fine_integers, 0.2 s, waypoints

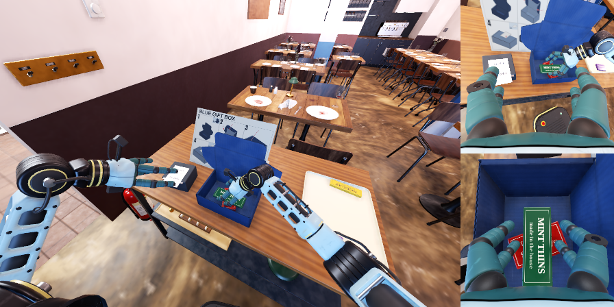R 513 98 50, 15 55 -82, 96 -26 0, 68, tips 19 -42 131, 19 42 131, -19 38 131, -19 -38 131. L 406 285 271, 67 -44 -60, -39 -89 22, 112, tips 19 66 131, 19 -66 131, -19 -66 131, -19 66 131. Base. Camera 136 17 620, 74 13 -66, 18 -98 0
51260,9820,5007,-21394,-16299,-6732,6789,1857,-4210,13126,1857,4199,13131,-1857,3796,13067,-1857,-3801,13079,40628,28524,27118,24876,-3814,11389,11170,1854,6612,13103,1857,-6616,13100,-1857,-6616,13100,-1857,6616,13100,0,0,0

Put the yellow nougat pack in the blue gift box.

51202,9629,5534,-21397,-16300,-6727,6059,1857,-3860,13127,1857,3749,13131,-1857,3492,13122,-1857,-3496,13135,40629,28508,27124,24886,-3820,11389,11170,1854,6612,13103,1857,-6616,13100,-1857,-6616,13100,-1857,6616,13100,0,-5,2
